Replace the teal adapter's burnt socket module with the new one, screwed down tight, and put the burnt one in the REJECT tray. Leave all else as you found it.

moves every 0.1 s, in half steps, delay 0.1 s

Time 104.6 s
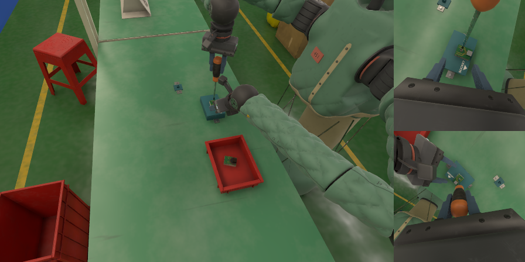C552 R519627421500600499405501532029e505579546 L524663411473577558591500541062e610606277

R502506501
R502512501501500503500
R502514501
R502510501500500500500
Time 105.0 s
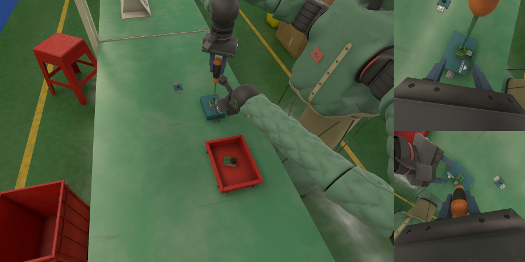C552 R519629421499600499405499532029e504580546 L524663411473577558591500541062e610606277

R501508503
R501506503500508500500
R502504501500544500500e499496497
R502504501500584500500
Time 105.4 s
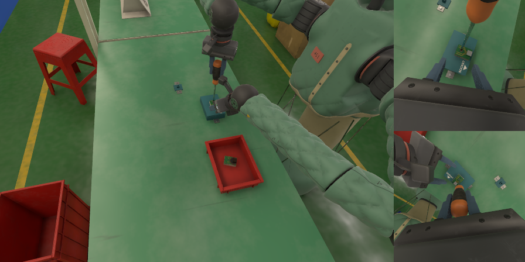C552 R519630421499600499407500538029e504580546 L524662411473577558591500541062e610606277

R502504501500604500500e504482498
R502504501500604500500
R501504503498606499500e507478497
R501504503497606501500
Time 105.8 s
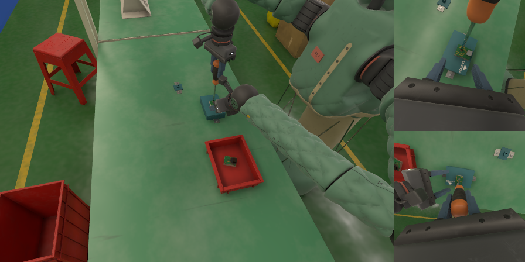C552 R519630421499600500458499591029e506574546 L524663411473577558591500541062e610606277

R502504501499606502500e507478497
R502504501500606500500
R502504501500610500500e508476496
R503504502499606502500
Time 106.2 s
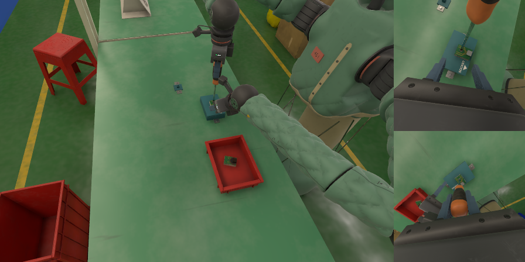C552 R519630421499600501535499594029e509567545 L524663411473577558591500541062e610606277

R503504502499608502500e509474494
R502504501500606500500
R502504501500606500500e510472492
R503504502499604502500
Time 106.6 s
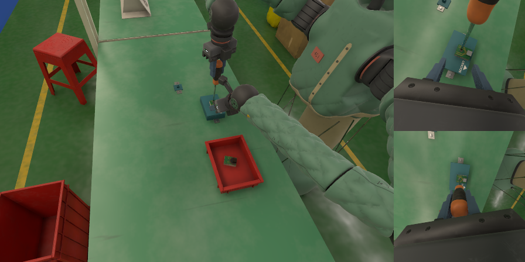C552 R519630421500600501592499539029e512560545 L524663411473577558591500541062e610606277

R503504502499604502500e512470494
R502504501500608500500
R502504501500606500500e512470489
R502504501500606500500
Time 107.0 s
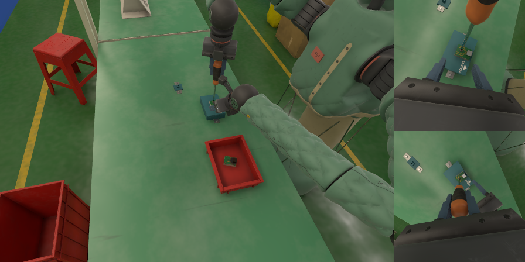C552 R519630421501600501593500463029e515552544 L524662411473577558591500541062e610606277

R503504502500608500500e516466487
R503504502500606500500
R503504502500606500500e519462484
R502504501500608500500
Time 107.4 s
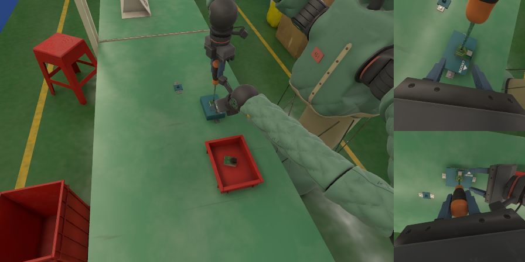C552 R519630421501600500539500408029e521542543 L524662411473577558591500541062e610606277

R502504501500608500500e522460479
R502502501500600500500
R502494501500562500500
R503484502500516500500
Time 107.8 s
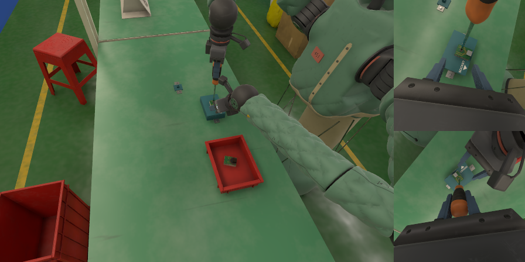C552 R519630421501600500467500406029e526534540 L524663411473577559591500541062e610606277

R503482502500460500500
R503490502500418500500e469542506
R501496503500398500500e464552507
R501496503498396499500
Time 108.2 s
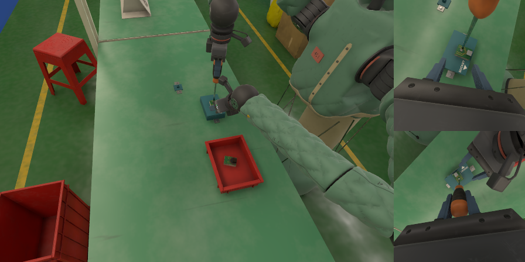C552 R519628421501600500504500400029e522540542 L524662411473577558591500541062e610606277

R502496504498394499500e467552506
R502498504500396500500
R502496504499396502500e473548501
R502498501500396500500
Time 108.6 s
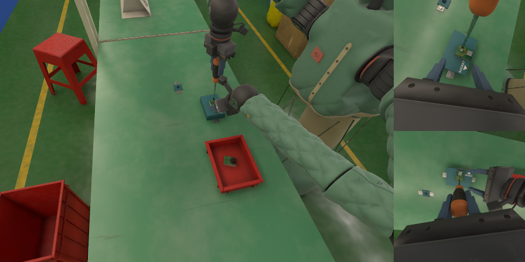C552 R519628421501600501574500433029e517549545 L524662411473577558591500541062e610606277

R502496501500396500500e475546497
R499496502500396500500
R501496503500394500500e477544498
R501498503500392500500
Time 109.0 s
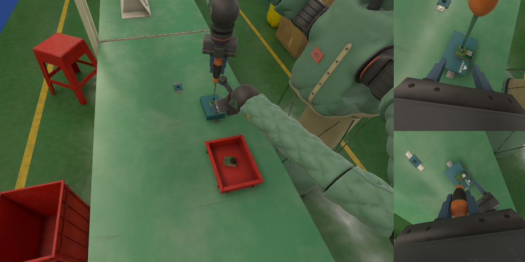C552 R519628421500600501600500505029e513558545 L524662411473577558591500541062e610606277

R502496501500396500500e481540496
R502496501500394500500
R502496501500396500500e482540497
R502496501500396500500
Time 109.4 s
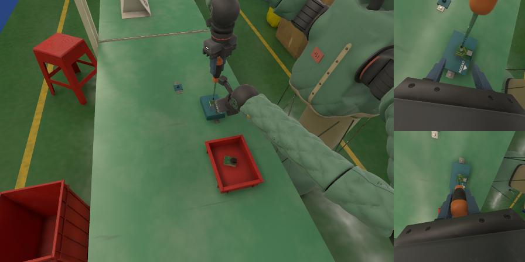C552 R519627421499600501566500576029e509566546 L524663411473577558591500541062e610606277

R502496501500396500500e483538496
R502496501500394500500
R502496501500394500500e486536495
R502498501501396498500
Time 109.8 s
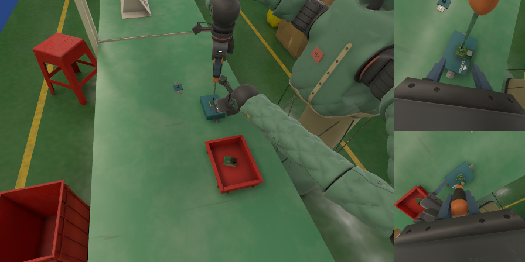C552 R519627421499600500493500600029e507573546 L524662411473577558591500541062e610606277

R502496501500394500500e487536494
R502496501500396500500
R503494502500394500500e488534496
R502496501500402500500
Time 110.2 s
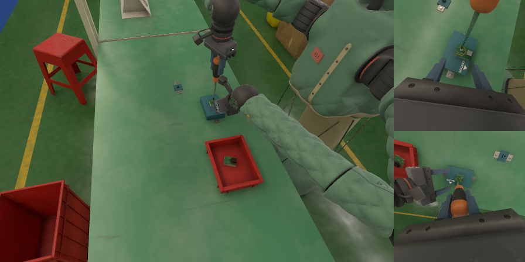C552 R519627421499600499423500564029e505579546 L524662411473577558591500541062e610606277

R502498501500440500500
hold
hold
hold
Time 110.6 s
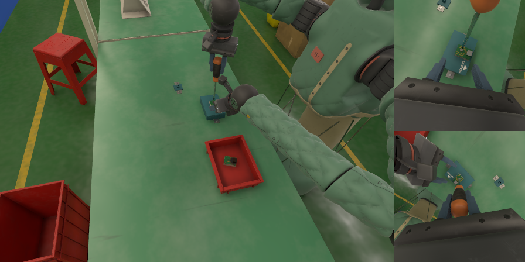C552 R519627421500600499405500533029e504582545 L524663411473577558591500541062e610606277

R502504501
R501512503
R501514503
R502510501500498500500
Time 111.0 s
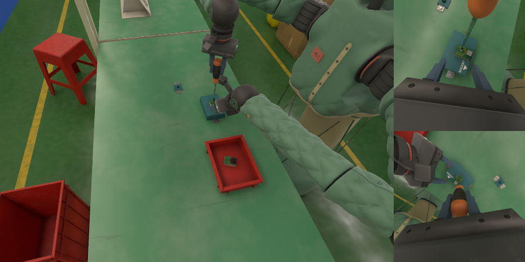C552 R519629421500600499406500533029e503583546 L524663411473577558591500541062e610606277

R502508501e498504496
R502506501500508500500
R502504501499544502500
R502504501499584502500
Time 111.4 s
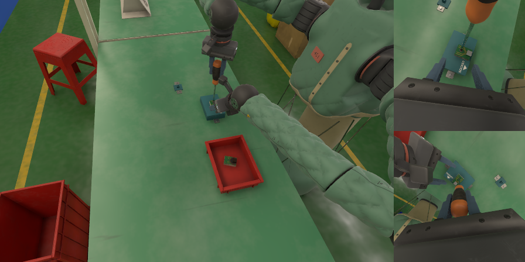C552 R519630421499600500411499545029e504582546 L524662411473577558591500541062e610606277

R502504501500602500500e505480496
R502504501500606500500
R502504501500608500500e505480496
R501504503500606500500
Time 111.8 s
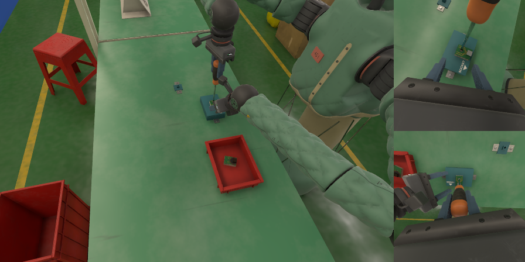C552 R519630421499600501468499595029e505576545 L524663411473577558591500541062e610606277

R501504503500606500500e506480499
R502504504499608502500
R503504502499606502500e508476496
R502504501500606500500
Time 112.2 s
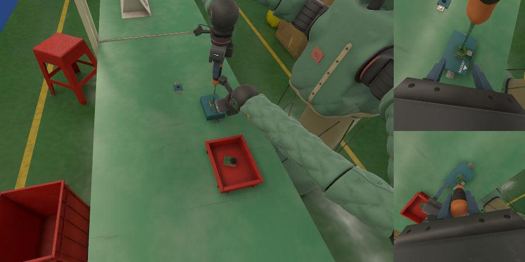C552 R519630421499600501545500589029e508569546 L524663411473577558591500541062e610606277

R502504501500606500500e507476493
R502504501500606500500
R503504502499608502500e509474494
R503504502499604502500
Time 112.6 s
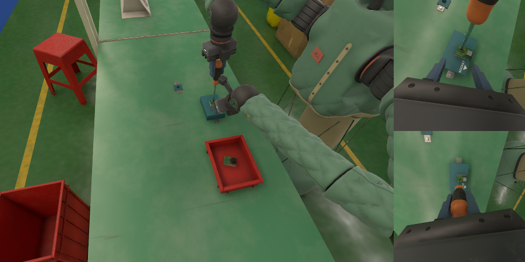C552 R519630421500600501595499530029e510562545 L524663411473577558591500541062e610606277

R502504501500604500500e510472492
R502504501500608500500
R502504501500606500500e512470489
R502504501500608500500
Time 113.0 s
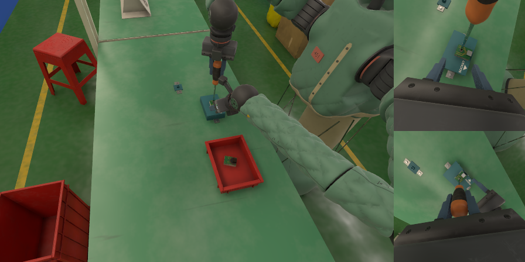C552 R519630421501600500589499454029e514555545 L524663411473577558591500541062e610606277

R502504501500606500500e514468490
R503504502499606502500
R503504502499606502500e517464485
R502504501500610500500
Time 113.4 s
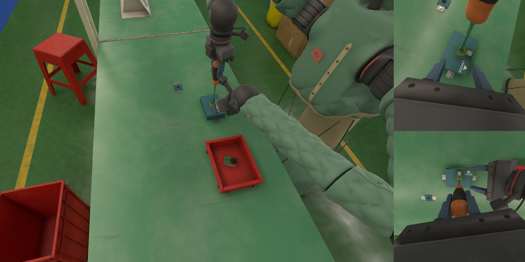C552 R519630421501600499529499404029e519546544 L524662411473577558591500541062e610606277

R502504501500606500500e519462479
R502502501500600500500
R502494501500564500500
R502484501500516500500
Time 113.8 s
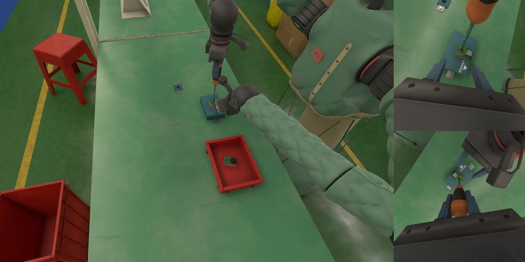C552 R519630421500600500464500407029e524538542 L524663411473577559591500541062e610606277

R502482501500460500500e487518501
R503490502498418499500e474540506
R502496504498398499500e467552506
R501496503500394500500
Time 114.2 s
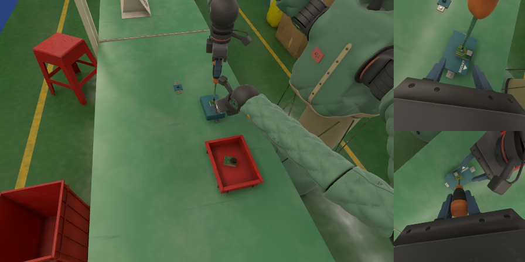C552 R519628421501600499513499401029e521543544 L524662411473577558591500541062e610606277

R501496503499394502500
R502496501499394502500e472550502
R503496502500394500500
R503496502500396500500e475544497
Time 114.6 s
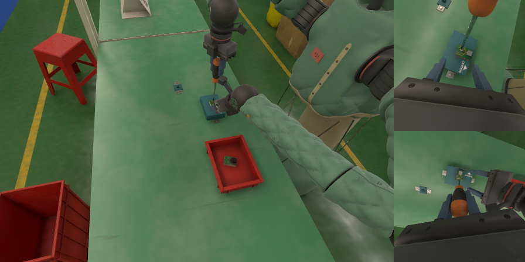C552 R519628421500600500580500440029e515553545 L524662411473577558591500541062e610606277

R501498503500396500500
R501496503500396500500e478542497
R502498501500396500500
R502496501500394500500e480542494
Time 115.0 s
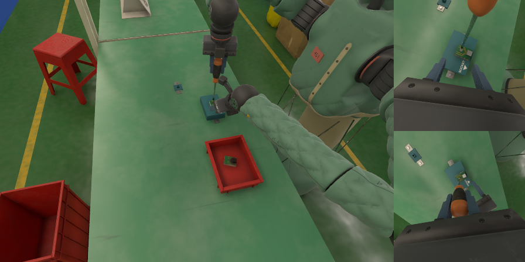C552 R519628421500600501600500506029e512559546 L524662411473577558591500541062e610606277

R502496501500396500500
R501496503500396500500e483538496
R501496503500396500500
R502496501500398500500e485538494
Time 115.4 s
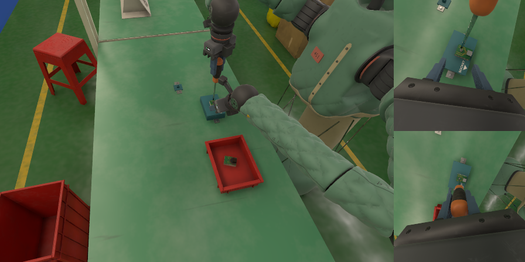C552 R519627421500600501558500581029e508568546 L524662411473577558591500541062e610606277

R502498501500394500500
R502496501500396500500e485538494
R502496501500396500500
R502496501500396500500e487532494
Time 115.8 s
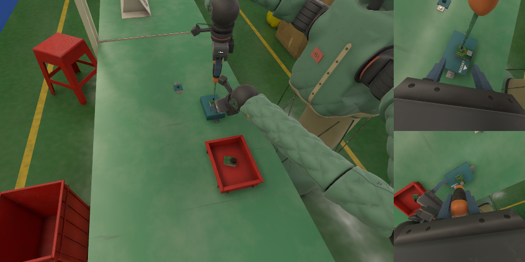C552 R519627421499600500484500599029e506575546 L524662411473577558591500541062e610606277

R502496501500394500500
R502496501500394500500e489534495
R502496501500396500500
R502496501500402500500e490530493
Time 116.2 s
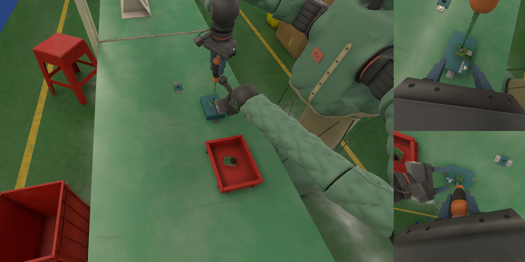C552 R519627421499600500424500564029e504580545 L524663411473577558591500541062e610606277

R502496501500440500500
R503496502499478502500
hold
hold
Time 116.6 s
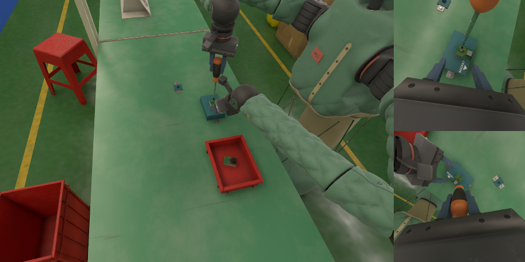C552 R519627421499600499405499532029e503583545 L524663411473577558591500541062e610606277

R502506501
R502514501501500498500
R501514503
R501508503
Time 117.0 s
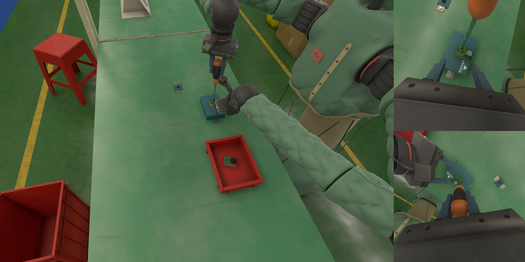C552 R519630421500600500405500532029e503584545 L524663411473577558591500541062e610606277

R503506502
R503506502500508500500
R502504501500544500500
R502504501500584500500e502488497
